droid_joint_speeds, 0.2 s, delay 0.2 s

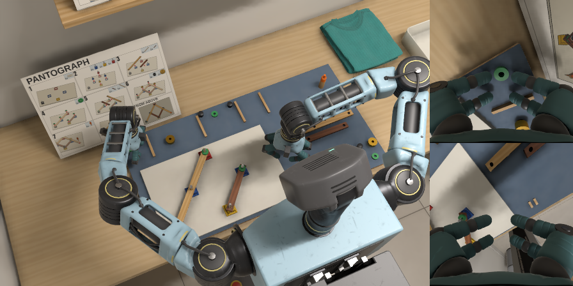R joints 105 41 -104 132 -84 80 35, 329 -96 957, 0 0 -100, -60 -80 0, 25, tips 19 -21 109, 19 20 109, -19 20 109, -19 -20 109. L joints 87 38 -111 62 -81 69 -8, 579 305 829, 0 0 -100, 86 -50 0, 25, tips 19 21 109, 19 -21 109, -19 -20 109, -19 20 109. Torso joints 689. Base. Camera -139 309 2242, 41 -16 -90, -39 -92 -1

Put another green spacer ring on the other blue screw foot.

[0.00, 0.00, 0.00, 0.00, 0.00, 0.00, 0.00, 0.78, 0.000, 0.000, 0.000, 0.000, 0.000, 0.000, 0.000, 0.000, 0.000, 0.000, 0.000, 0.000, 0.00, 0.00, 0.00, 0.00, 0.00, 0.00, 0.00, 0.85, 0.000, -0.029, 0.000, 0.000, 0.024, 0.000, 0.000, 0.024, 0.000, 0.000, -0.023, 0.002, 0.000, 0.000, 0.000, 0.00]
